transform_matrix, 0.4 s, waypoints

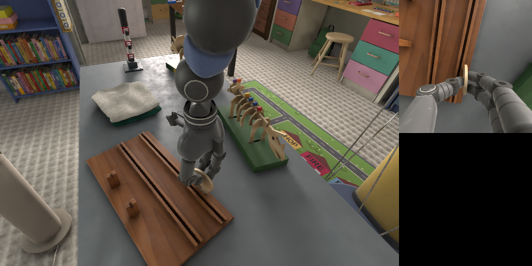R 833 13 74, -5 -4 -100, -79 -61 7, 1, tips 0 -13 176, 15 11 178, -15 10 178. Camera 913 324 500, -17 -72 -67, -98 21 2
matrix: 0.607 -0.793 -0.050 0.833 -0.795 -0.605 -0.041 0.013 0.002 0.065 -0.998 0.074; gripper: 0.001; thumb: 0.000 -0.013 0.176; index: 0.015 0.011 0.178; middle: -0.015 0.010 0.178

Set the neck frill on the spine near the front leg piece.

matrix: 0.686 -0.726 -0.047 0.812 -0.727 -0.685 -0.048 0.004 0.003 0.067 -0.998 0.116; gripper: 0.000; thumb: 0.000 0.008 0.165; index: 0.015 -0.006 0.170; middle: -0.015 -0.006 0.170
